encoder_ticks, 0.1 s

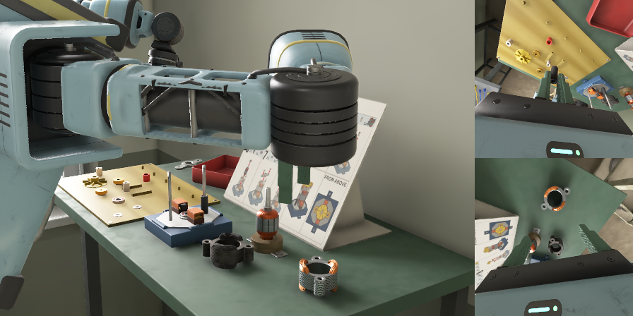R joints 117 69 -84 124 -88 94 -65, 414 -319 159, 0 0 -100, -87 -50 0, 94. L joints 134 44 -109 92 116 -90 61, 497 252 164, -29 -9 -95, 30 -95 0, 13. Torso joints 382. Base. Camera -297 -1055 500, 60 75 -28, 78 -63 0
3384,2837,1092,3461,1050,3120,1309,94,3574,2552,806,3091,3370,1023,2742,13,382,0,0,2048

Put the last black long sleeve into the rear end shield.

3386,2837,1094,3462,1051,3121,1310,94,3587,2533,815,3179,3398,1090,2949,10,382,0,0,2048
